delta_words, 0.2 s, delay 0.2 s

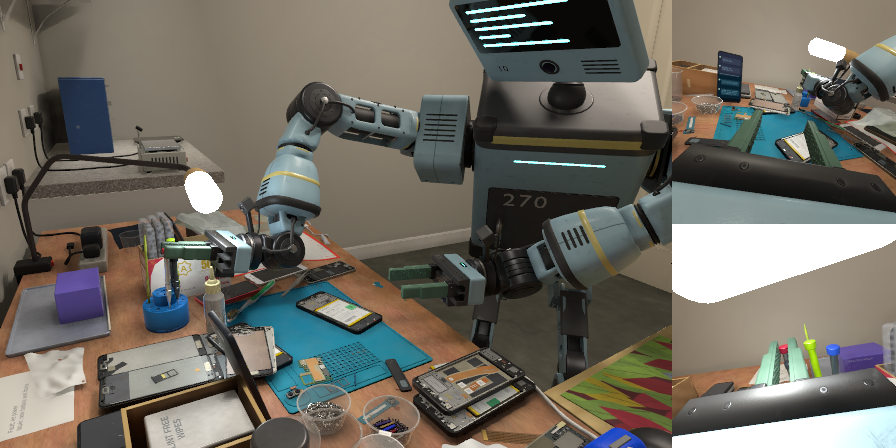R -274 273 725, -82 -21 -53, -54 1 84, 12. L 111 325 713, -98 0 -18, -18 0 98, 59. Camera 1169, 0 30 95, 100 0 0

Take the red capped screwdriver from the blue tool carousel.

R up 12 near 1 tipaway 0 close 12 L right 0
